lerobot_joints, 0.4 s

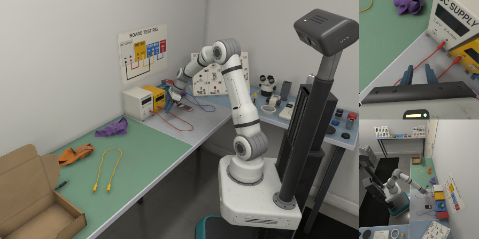R joints 53 26 104 35 46 -96, 465 -386 86, 42 13 -90, 31 -95 1, 32. Torso joints 385. Base. Camera 299 905 800, 6 -86 -51, -100 -8 2
{"j1.pos": 53.2, "j2.pos": 26.4, "j3.pos": 103.9, "j4.pos": 35.4, "j5.pos": 46.1, "j6.pos": -95.8, "grip.pos": 29, "t1.pos": 385.2, "forward.pos": 0.0, "left.pos": 0.0, "turn_left.pos": 0.0}

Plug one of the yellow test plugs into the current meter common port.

{"j1.pos": 41.9, "j2.pos": 23.1, "j3.pos": 109.6, "j4.pos": 35.9, "j5.pos": 47.3, "j6.pos": -103.1, "grip.pos": 29, "t1.pos": 385.2, "forward.pos": 0.0, "left.pos": 0.0, "turn_left.pos": 0.0}
